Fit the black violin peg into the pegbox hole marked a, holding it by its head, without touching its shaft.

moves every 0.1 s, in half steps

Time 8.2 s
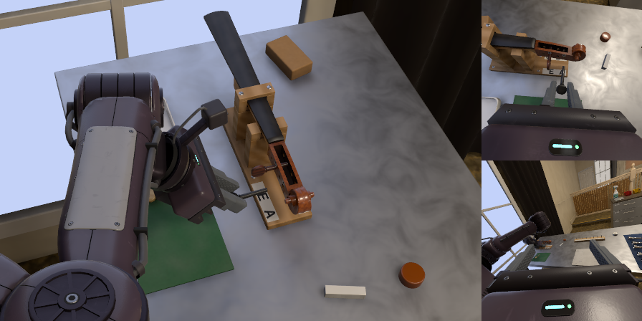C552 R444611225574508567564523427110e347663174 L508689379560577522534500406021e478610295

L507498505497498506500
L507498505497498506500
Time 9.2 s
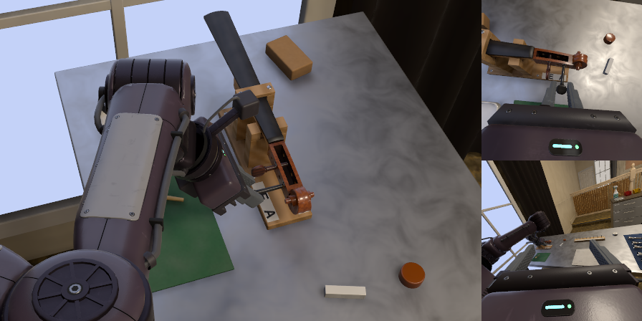C552 R444611225574508567564523427110e347663174 L514689381553582520536500407021e478609297

L507498505
L508498506
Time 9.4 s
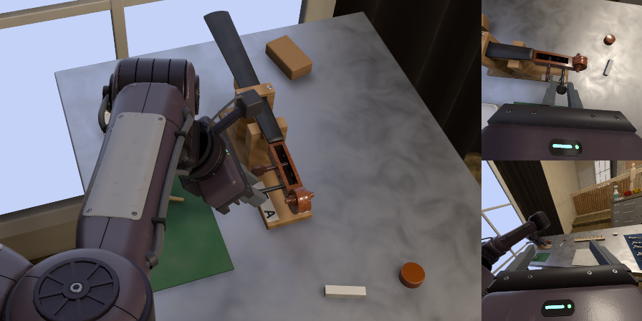C552 R444611225574508567564523427110e347663174 L515689382553582520536500407021e479609297

L508498506
L507498505
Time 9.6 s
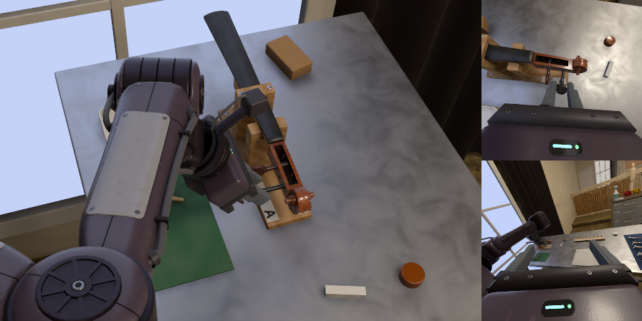C552 R444611225574508567564523427110e347663174 L516689382553582520536500407021e479609297

L508498503
L508498503
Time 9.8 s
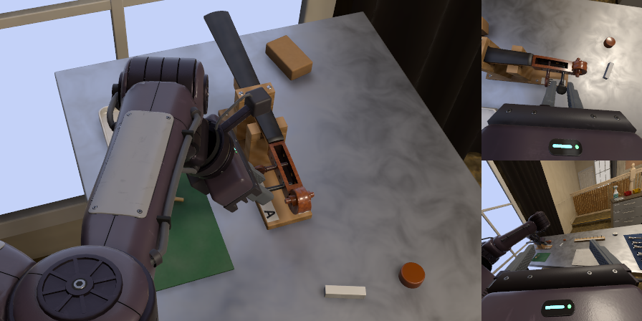C552 R444611225574508567564523427110e347663174 L517689383553582520536500407021e479609298

L506498503
L503498503
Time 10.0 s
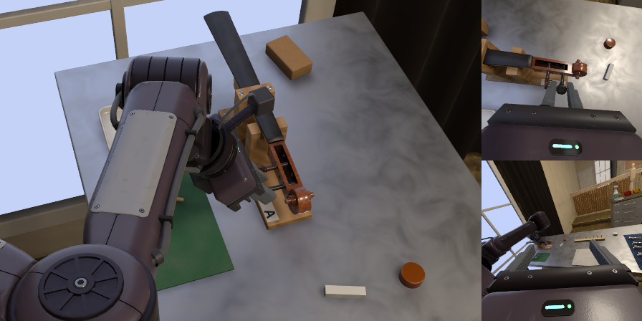C552 R444611225574508567564523427110e347663174 L518689383553582520536500407021e479610298

hold
hold
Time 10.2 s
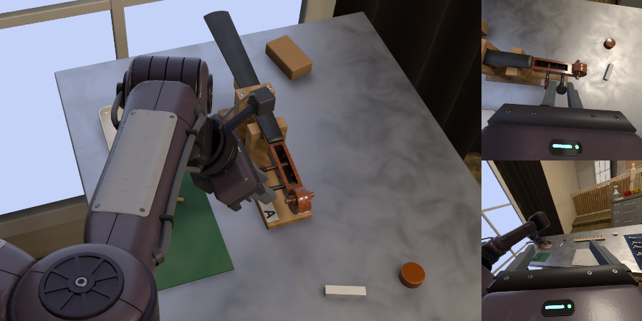C552 R444611225574508567564523427110e347663174 L518689383553582520536500407021e479610298

L504498504
L510498505
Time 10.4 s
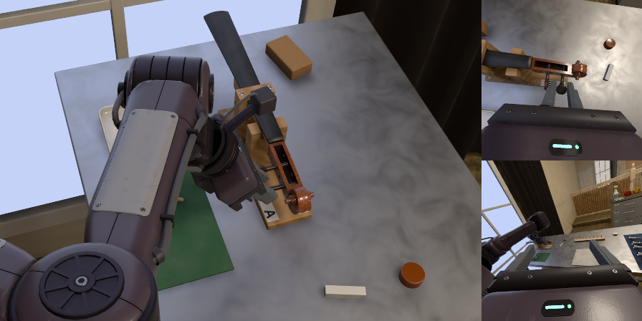C552 R444611225574508567564523427110e347663174 L519689383553582520536500407021e479610298

L514498506
L517498509
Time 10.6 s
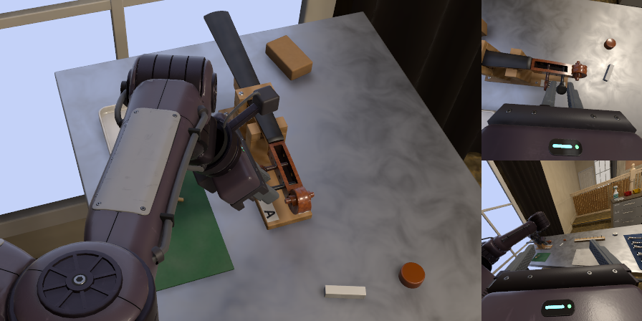C552 R444611225574508567564523427110e347663174 L519689383552583520536500407021e479610299

L521498511
L524498511
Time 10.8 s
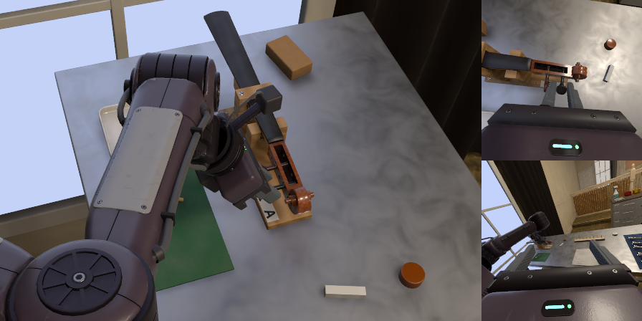C552 R443611225574508567564523427110e347663174 L520689383552583520536500407021e479610299

hold
hold
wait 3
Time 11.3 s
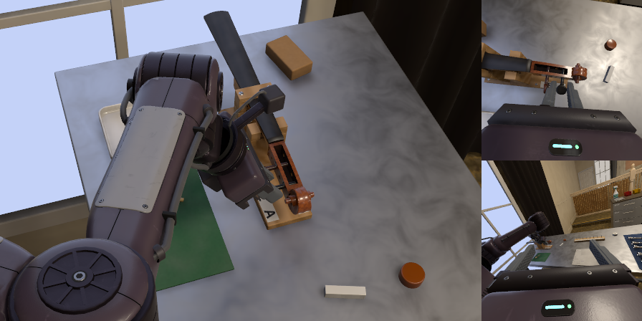C552 R444611225574508567564523427110e347663174 L520689383552583520536500407021e480610300

L508498506
L503498503
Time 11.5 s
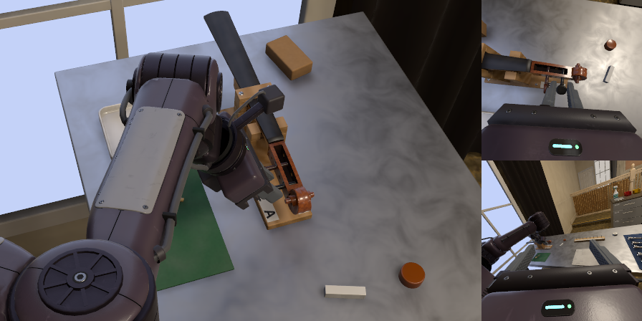C552 R444611225574508567564523427110e347663174 L520689383552583520536500407021e480610299

L496498501
L492498500
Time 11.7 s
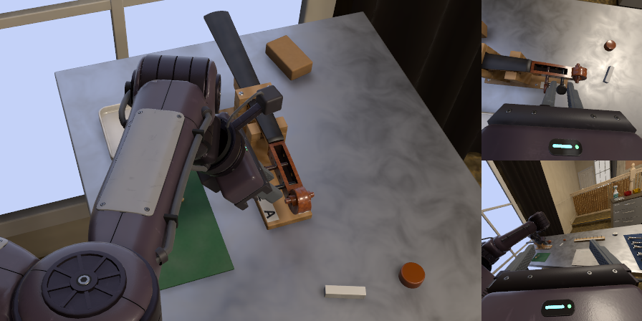C552 R445611225574508567564523426110e347663174 L520689383553582520536500407021e479610299

hold
hold
hold
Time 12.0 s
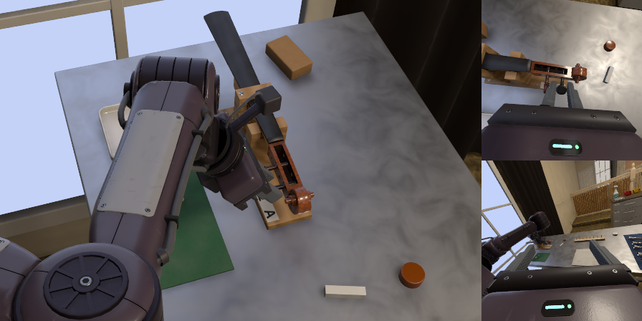C552 R444611225574508567564523426110e347663174 L520689383554582520536500407021e479610298

L490498498
hold
hold
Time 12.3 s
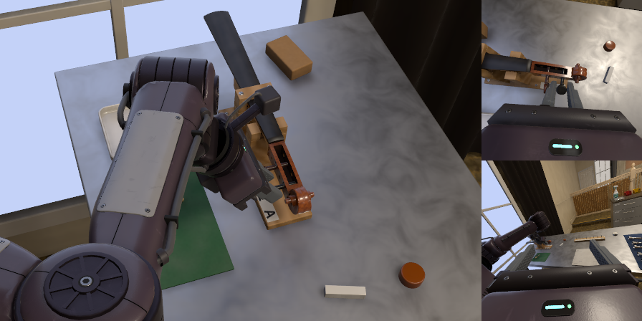C552 R444611225574509567564523427110e347663174 L520689383554582520536500407021e479610298

L494498500
L497498500500500500510
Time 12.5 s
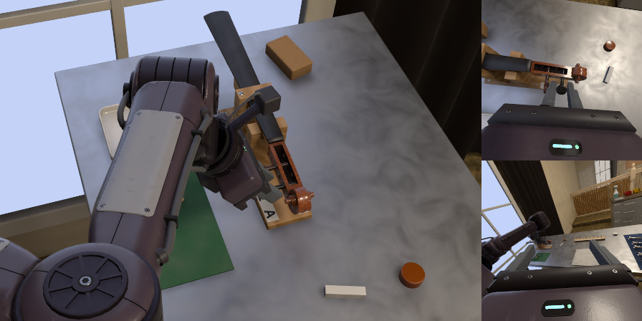C552 R444611225574508567564523427110e347663174 L520689383554582520536500407021e479610298

L497498500500500500507
hold
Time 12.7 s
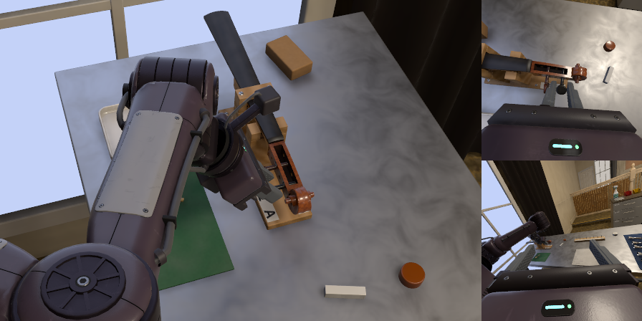C552 R444611225574508567564523427110e347663174 L520689383554582521536500407021e479610298

hold
L496498501
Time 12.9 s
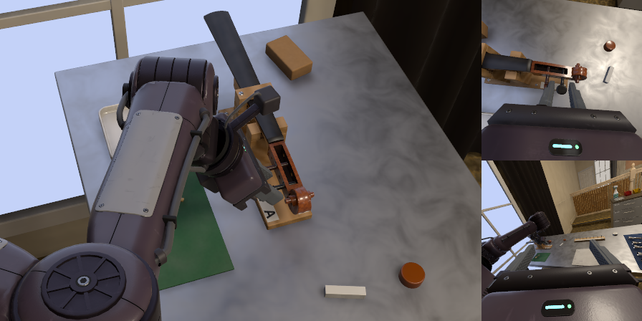C552 R444611225574508567564523427110e347663174 L520689383554582520536500407028e479610298

hold
hold
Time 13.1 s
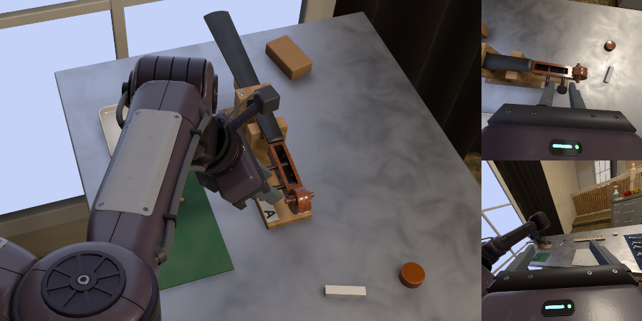C552 R444611225574508567564523427110e347663174 L520689384554582520536500407028e479610299

L493496498
L487492495
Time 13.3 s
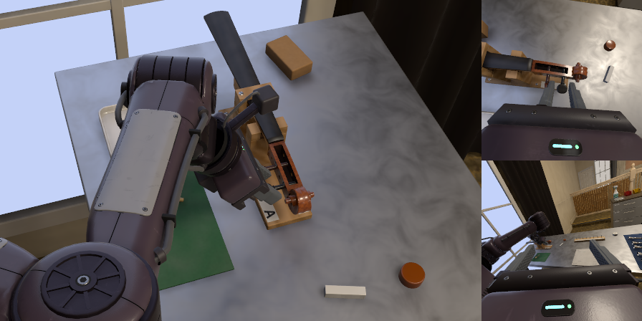C552 R444611225574508567564523426110e347663174 L519688383554582520536500407028e479610299

L479486492499500501503
L468480489498500504517
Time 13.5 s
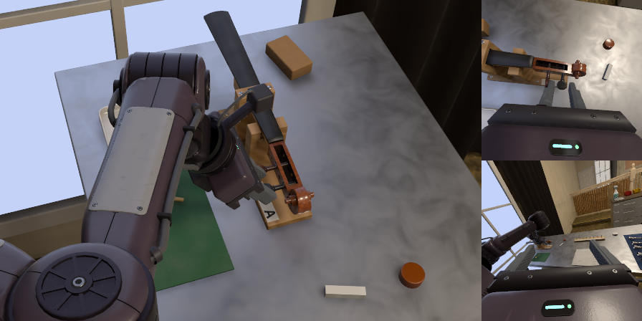C552 R444611225574508567564523427110e347663174 L517687382553582520536500407028e479609298

L457470486497500508500
L450460481495500513535e489464491
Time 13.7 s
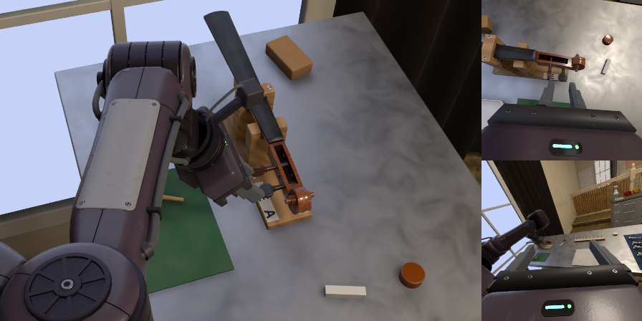C552 R444611225574508567564523427110e347663174 L512683381550584519536500407036e478607297

L451454482495500515500e483438496
L454454485494500517527e479424501
